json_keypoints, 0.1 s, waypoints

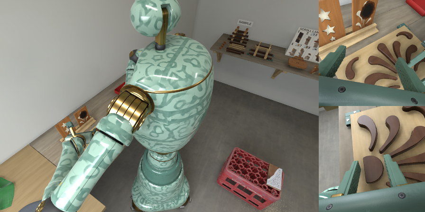R 282 84 844, 13 74 -67, 99 -17 0, 44. L 381 176 930, 47 -67 -58, -82 -58 0, 90. Base. Camera -159 528 1667, 25 -66 -71, -93 -38 3
{"right": {"points": [267.0, -4.7, 923.5, 250.9, 89.0, 843.6, 313.5, 78.1, 843.6]}, "left": {"points": [324.7, 256.0, 999.1, 336.3, 144.0, 930.1, 426.3, 207.7, 929.9]}, "base": [0.0, 0.0, 0.000]}

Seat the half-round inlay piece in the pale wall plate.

{"right": {"points": [264.4, -8.7, 948.3, 247.3, 84.6, 868.2, 310.0, 74.3, 868.0]}, "left": {"points": [324.9, 256.3, 998.7, 336.6, 144.3, 929.7, 426.5, 208.1, 929.5]}, "base": [0.2, 0.3, 0.001]}
